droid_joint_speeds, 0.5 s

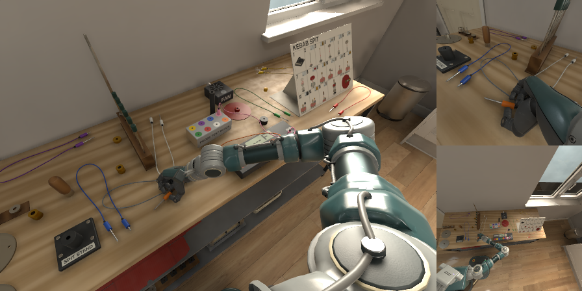R joints 57 57 -89 112 56 -27 53, 460 -52 -1, -19 47 -86, 94 35 -1, 8, tips 18 30 106, 18 64 108, 6 44 74, -10 41 66, -22 39 60. Torso joints 637. Base. Camera 120 -43 595, 57 -33 -76, -51 -86 0

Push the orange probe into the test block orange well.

[0.00, 0.00, 0.00, 0.00, 0.00, 0.00, 0.00, 0.99, 0.000, 0.010, 0.000, 0.001, -0.010, -0.001, 0.000, 0.000, 0.000, 0.000, 0.000, 0.000, 0.000, 0.000, 0.000, 0.000, 0.000, 0.000, 0.000]
